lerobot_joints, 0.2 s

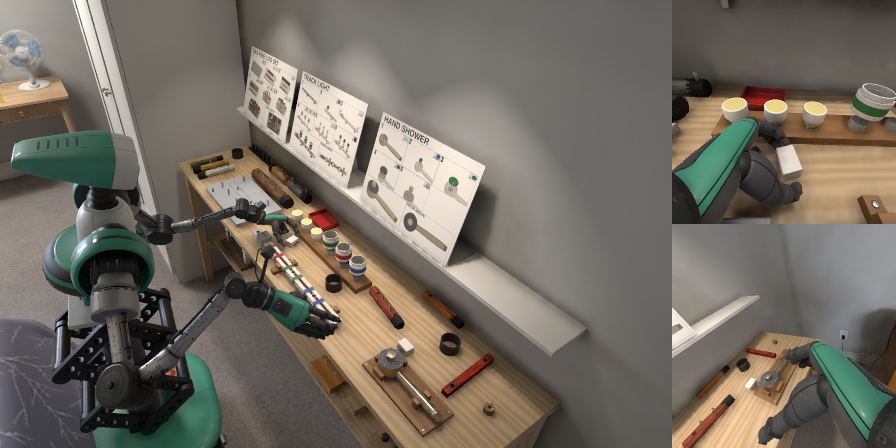R joints -10 62 46 122 44 -73 95, 499 -501 269, 72 25 -64, 34 -94 1, 96, tips 15 -12 123, 21 106 124, 4 106 125, -13 107 122, -28 104 102. L joints 30 18 -21 98 17 -58 64, 631 108 25, 28 -58 -76, -90 -43 -1, 55, tips 15 -11 124, 24 -82 126, 6 -82 125, -10 -40 66, -21 -39 60. Torso joints 214. Base. Camera 198 -1244 1096, 34 74 -58, 91 -42 1
{"right_j1.pos": -9.9, "right_j2.pos": 61.6, "right_j3.pos": 45.5, "right_j4.pos": 122.3, "right_j5.pos": 43.8, "right_j6.pos": -73.0, "right_j7.pos": 95.2, "right_grip.pos": 100, "right_thumb_x.pos": 15.0, "right_thumb_y.pos": -12.1, "right_thumb_z.pos": 123.1, "right_index_x.pos": 21.1, "right_index_y.pos": 105.7, "right_index_z.pos": 124.2, "right_middle_x.pos": 4.0, "right_middle_y.pos": 106.4, "right_middle_z.pos": 125.3, "right_ring_x.pos": -12.5, "right_ring_y.pos": 106.8, "right_ring_z.pos": 121.6, "right_little_x.pos": -28.1, "right_little_y.pos": 104.4, "right_little_z.pos": 102.2, "left_j1.pos": 29.8, "left_j2.pos": 18.1, "left_j3.pos": -20.8, "left_j4.pos": 97.7, "left_j5.pos": 16.8, "left_j6.pos": -57.8, "left_j7.pos": 63.6, "left_grip.pos": 58, "left_thumb_x.pos": 15.5, "left_thumb_y.pos": -11.4, "left_thumb_z.pos": 124.1, "left_index_x.pos": 23.5, "left_index_y.pos": -81.8, "left_index_z.pos": 125.9, "left_middle_x.pos": 6.2, "left_middle_y.pos": -81.8, "left_middle_z.pos": 125.5, "left_ring_x.pos": -9.8, "left_ring_y.pos": -39.9, "left_ring_z.pos": 65.9, "left_little_x.pos": -21.4, "left_little_y.pos": -39.3, "left_little_z.pos": 59.6, "t1.pos": 213.9, "forward.pos": 0.0, "left.pos": 0.0, "turn_left.pos": 0.0}

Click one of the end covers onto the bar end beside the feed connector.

{"right_j1.pos": -9.9, "right_j2.pos": 61.6, "right_j3.pos": 45.5, "right_j4.pos": 122.3, "right_j5.pos": 43.8, "right_j6.pos": -73.0, "right_j7.pos": 95.2, "right_grip.pos": 100, "right_thumb_x.pos": 14.9, "right_thumb_y.pos": -12.0, "right_thumb_z.pos": 123.1, "right_index_x.pos": 21.1, "right_index_y.pos": 105.6, "right_index_z.pos": 124.2, "right_middle_x.pos": 3.9, "right_middle_y.pos": 106.3, "right_middle_z.pos": 125.3, "right_ring_x.pos": -12.6, "right_ring_y.pos": 106.7, "right_ring_z.pos": 121.6, "right_little_x.pos": -28.1, "right_little_y.pos": 104.3, "right_little_z.pos": 102.2, "left_j1.pos": 29.9, "left_j2.pos": 17.9, "left_j3.pos": -20.9, "left_j4.pos": 97.4, "left_j5.pos": 16.6, "left_j6.pos": -57.5, "left_j7.pos": 63.6, "left_grip.pos": 58, "left_thumb_x.pos": 15.4, "left_thumb_y.pos": -11.6, "left_thumb_z.pos": 124.1, "left_index_x.pos": 23.5, "left_index_y.pos": -81.6, "left_index_z.pos": 125.9, "left_middle_x.pos": 6.1, "left_middle_y.pos": -81.8, "left_middle_z.pos": 125.5, "left_ring_x.pos": -9.8, "left_ring_y.pos": -39.9, "left_ring_z.pos": 66.1, "left_little_x.pos": -20.8, "left_little_y.pos": -39.1, "left_little_z.pos": 59.3, "t1.pos": 213.9, "forward.pos": 0.0, "left.pos": 0.0, "turn_left.pos": 0.0}
